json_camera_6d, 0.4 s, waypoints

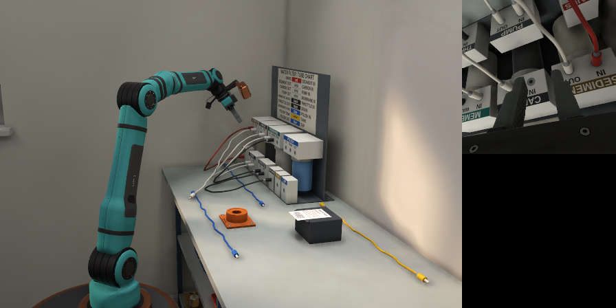R 38 -163 2252, 56 79 24, -8 -23 97, 30. Camera 623, 0 -97 -24
{"arm": {"position": [0.038, -0.163, 2.252], "rotation": [-0.822, 0.565, 0.071, -0.077, -0.235, 0.969], "gripper": 0.030}}

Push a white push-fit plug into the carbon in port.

{"arm": {"position": [-0.028, -0.149, 2.161], "rotation": [-0.825, 0.353, 0.440, 0.387, -0.215, 0.897], "gripper": 0.030}}
